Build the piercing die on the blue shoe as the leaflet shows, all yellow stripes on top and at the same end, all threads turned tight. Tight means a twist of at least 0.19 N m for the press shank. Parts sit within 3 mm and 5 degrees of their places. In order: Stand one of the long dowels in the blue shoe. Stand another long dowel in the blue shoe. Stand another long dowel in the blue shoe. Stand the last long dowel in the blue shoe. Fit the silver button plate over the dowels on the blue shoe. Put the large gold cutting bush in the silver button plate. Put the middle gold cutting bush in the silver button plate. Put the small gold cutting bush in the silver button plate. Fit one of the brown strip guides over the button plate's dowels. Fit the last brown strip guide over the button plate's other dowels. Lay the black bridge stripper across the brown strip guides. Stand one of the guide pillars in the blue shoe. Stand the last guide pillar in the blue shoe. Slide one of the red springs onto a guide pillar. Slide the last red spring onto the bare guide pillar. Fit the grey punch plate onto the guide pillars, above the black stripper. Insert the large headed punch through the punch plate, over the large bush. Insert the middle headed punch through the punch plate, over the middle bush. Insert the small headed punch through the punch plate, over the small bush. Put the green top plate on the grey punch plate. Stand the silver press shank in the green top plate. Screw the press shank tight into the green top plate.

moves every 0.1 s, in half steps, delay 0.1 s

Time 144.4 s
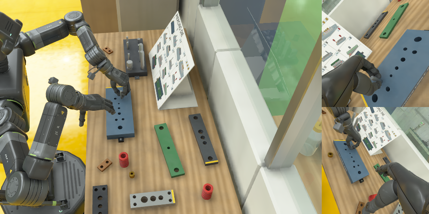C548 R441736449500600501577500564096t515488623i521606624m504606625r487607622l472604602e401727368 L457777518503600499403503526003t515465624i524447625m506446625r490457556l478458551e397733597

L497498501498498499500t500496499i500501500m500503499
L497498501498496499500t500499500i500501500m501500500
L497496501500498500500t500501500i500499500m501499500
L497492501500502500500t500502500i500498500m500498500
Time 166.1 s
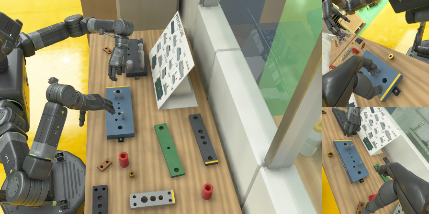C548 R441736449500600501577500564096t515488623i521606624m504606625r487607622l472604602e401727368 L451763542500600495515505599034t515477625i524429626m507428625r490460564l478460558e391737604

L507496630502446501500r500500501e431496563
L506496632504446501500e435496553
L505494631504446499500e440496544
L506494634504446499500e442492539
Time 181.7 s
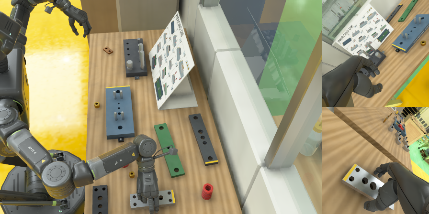C548 R495787391500600500513500401078t515500624i524594625m506593625r490540566l479539559e420739382 L406736580500600500402500518023t515472625i524434625m507434625r490460566l479461559e328723628

hold
hold
Rt500505500i500497500m500496500
Rt500506500i500495500m500495500
Rt500506500m500495500
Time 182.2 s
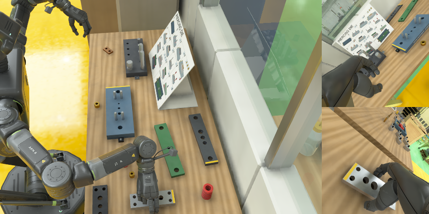C548 R495788390500600500513500401072t515503624i524591625m506590625r490540566l479539559e420739382 L406736580500600500402500518023t515472625i524434625m507434625r490460566l479461559e328723628

Rt500506500i500495500m500495500
Rt500505500i500495500m500495500
Rt500505500i500495500m501495500
Rt500505500i500495500m501495500
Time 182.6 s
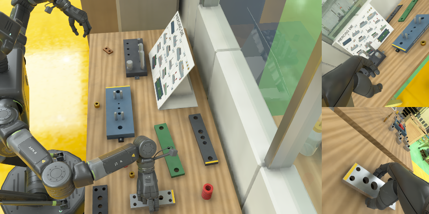C548 R495788390500600500513500401060t515510624i524585625m506584625r490540566l479539559e420739382 L406736580500600500402500518023t515472625i524434625m507434625r490460566l479461559e328723628

Rt500505500i500495500m500495500
Ri500495500m500495500
Rt500499500i500495500m500495500
Rt500502500i500499500m500499500
Rt501521497i499491499m500491498r500500498l500500499
Rt503538491i498483497m499484495r500500497l500500497
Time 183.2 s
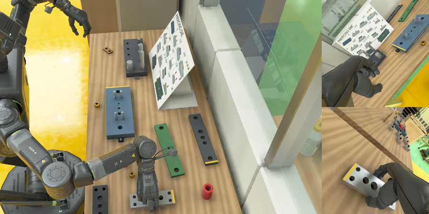C548 R495788390500600500513500401054t515511624i524580626m507580626r490540566l479539559e420739382 L406736580500600500402500518023t515472625i524434625m507434625r490460566l479461559e328723628

Rt504546485i498478495m499478493
Rr500500497
Rt504545484i498476494m499476492r500500497l501501498
Rl501501498
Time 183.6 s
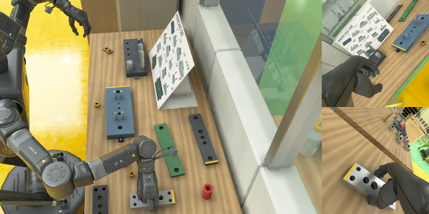C548 R495788391500600500513500401050t515515624i523579625m506579625r490540562l479539556e420739382 L406736580500600500402500518023t515472625i524434625m507434625r490460566l479461559e328723628

Rr500500497l501501498
Rl500500498
R497496501r500501497l500500498
R499480504500498500500
R497454508500494500500l500501498
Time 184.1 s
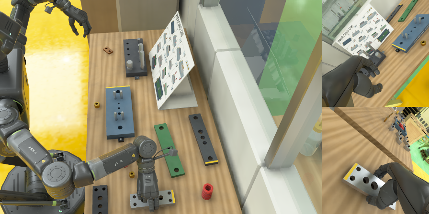C548 R495788391500600500513500401049t515515624i523579625m506579625r491540558l479540553e420739382 L406736580500600500402500518023t515472625i524434625m507434625r490460566l479461559e328724628

R495428532498484499500
R492408565499472497500i499476495r499501499
R488418606501460498500e511474512
R485440626500454500500e520478522
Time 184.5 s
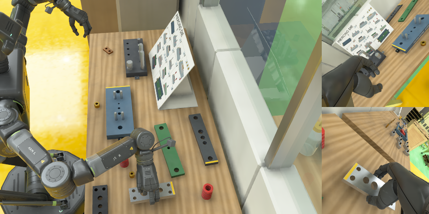C548 R495776399500600500527500404050t515515624i523579625m506579625r490541557l479541552e421735383 L407736579500600501402500518023t515472625i524434625m507434625r490460566l479461559e328724628

R485462637499450502500r500501499l500501499e524486528
R485472639500450500500e530490536
R482472642502448501500e529488538
R474472639502448501500e531490543
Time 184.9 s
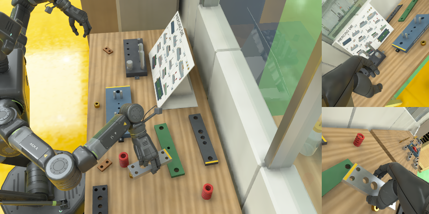C548 R492770427500600499558499419050t515515624i524579625m506579625r490542556l478542551e426733390 L407736580500600500402500518023t515472625i524434625m507434625r490460566l479461559e328723628

R464470638500448500500e530488542
R456470635500450500500e529488544
R445472631502450501500e525484543
R435472623502448501500e524486547
